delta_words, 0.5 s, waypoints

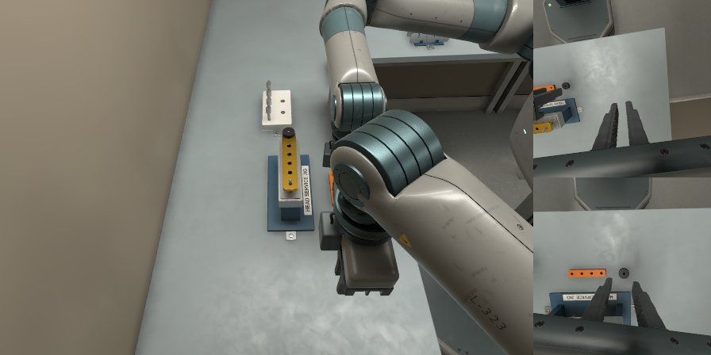R 123 633 417, 1 100 0, -18 0 -98, 40. L 85 490 190, 0 100 1, -1 1 -100, 16. Base. Camera 729, -4 79 61, 100 5 0

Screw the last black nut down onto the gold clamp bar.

R right 5 down 58 near 5 ccw 59 L right 0 B500500500
